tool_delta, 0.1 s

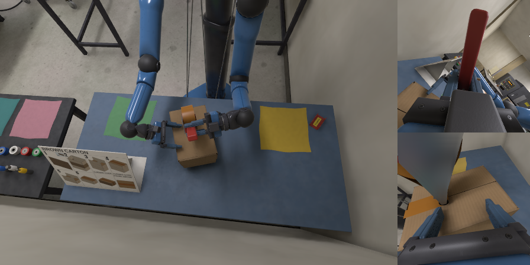R -147 855 296, 85 53 3, 3 0 -100, 94. L -82 696 266, -98 0 -21, -17 -60 79, 26. Base. Camera 1067, -6 94 34, 100 6 0

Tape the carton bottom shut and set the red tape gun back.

R495500504500499501500 L507487500501500499474 B500500500
